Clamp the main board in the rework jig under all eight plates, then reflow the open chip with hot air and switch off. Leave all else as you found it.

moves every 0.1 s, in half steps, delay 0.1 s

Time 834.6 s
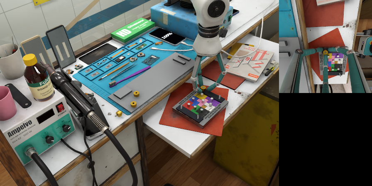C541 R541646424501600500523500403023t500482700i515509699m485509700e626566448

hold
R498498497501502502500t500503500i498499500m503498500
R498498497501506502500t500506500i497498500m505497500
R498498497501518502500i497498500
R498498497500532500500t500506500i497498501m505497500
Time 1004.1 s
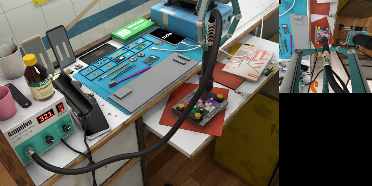C541 R536590401497600492534493406024t500483698i517510699m484510700e618548439

hold
hold
hold
hold
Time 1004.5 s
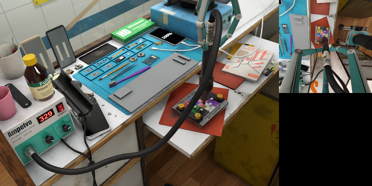C541 R536590401497600492534493406024t500483698i517510699m484510700e619548439

hold
hold
hold
hold
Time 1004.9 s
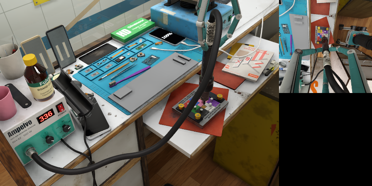C541 R536590401497600492534493406024t500483698i517510699m484510700e619548439

hold
hold
hold
hold
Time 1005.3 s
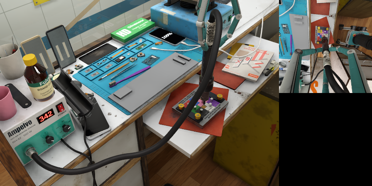C541 R536590401497600492534493406024t500483698i517510699m484510700e619548439

hold
hold
hold
hold
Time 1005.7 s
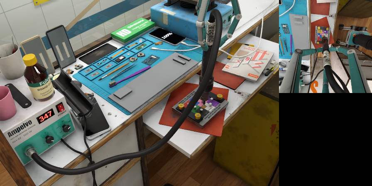C541 R536590401497600492534493406024t500483698i517510699m484510700e618548439

hold
hold
hold
hold
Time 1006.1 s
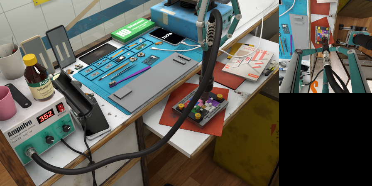C541 R536590401497600492534493406024t500483698i517510699m484510700e618548439

Rt499518495i470481486m538484480
hold
hold
hold
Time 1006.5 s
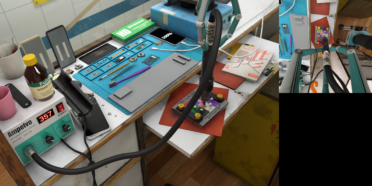C541 R536590401497600492534493406024t500483698i517510699m484510700e618548439

hold
hold
hold
hold
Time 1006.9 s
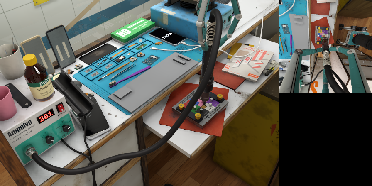C541 R536590401497600492534493406024t500483698i517510699m484510700e618548439

hold
hold
hold
hold
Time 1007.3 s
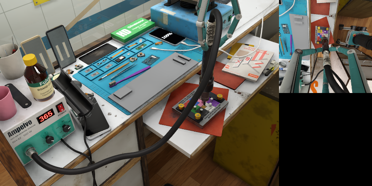C541 R536590401497600492534493406024t500483698i517510699m484510700e618548439

hold
hold
hold
hold
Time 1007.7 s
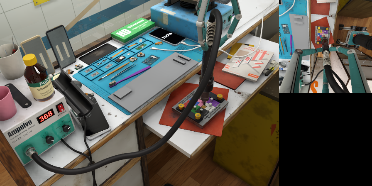C541 R536590401497600492534493406024t500483698i517510699m484510700e618548439

hold
hold
R501494504
R503494510
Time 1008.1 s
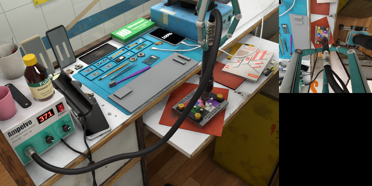C541 R536590401497600492534493406024t500483698i517510699m484510700e618548439

hold
hold
hold
hold
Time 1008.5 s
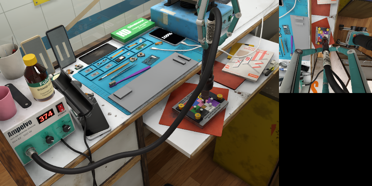C541 R536590403497600492534493406024t500483698i517510699m484510700e619548439

hold
hold
Rt499518494i470482486m537483480
hold
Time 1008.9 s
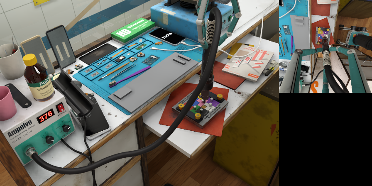C541 R536590403497600492534493406024t500483698i517510699m484510700e619548439

hold
hold
hold
hold
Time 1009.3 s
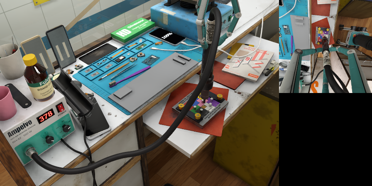C541 R536590403497600492534493406024t500483698i517511699m484509700e619548439

hold
hold
hold
hold
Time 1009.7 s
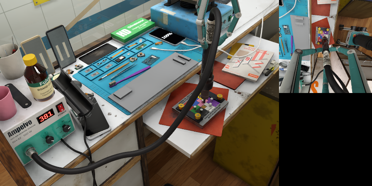C541 R536590403497600492534493406024t500483698i517511699m484509700e619548439

hold
hold
hold
hold
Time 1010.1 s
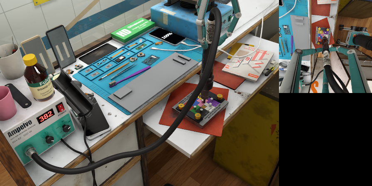C541 R536590403497600492534493406024t500483698i517511699m484509700e619548439

hold
hold
hold
hold
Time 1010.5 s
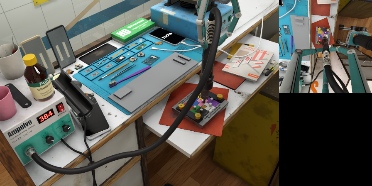C541 R536590403497600492534493406024t500483698i517511699m484509700e619548439

hold
hold
hold
hold
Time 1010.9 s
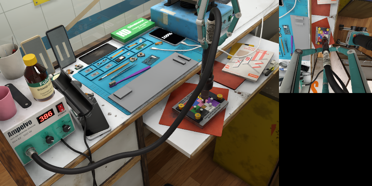C541 R536590403497600492534493406024t500483698i517511699m484509700e619548439

Rt499518494i471481486
hold
hold
hold
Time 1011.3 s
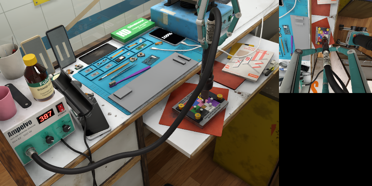C541 R536590403497600492534493406024t500483698i517510699m484509700e619548439

hold
hold
hold
hold
hold
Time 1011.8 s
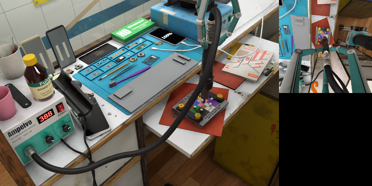C541 R536590403497600492534493406024t500483698i517510699m484509700e619548439

hold
hold
hold
hold
hold
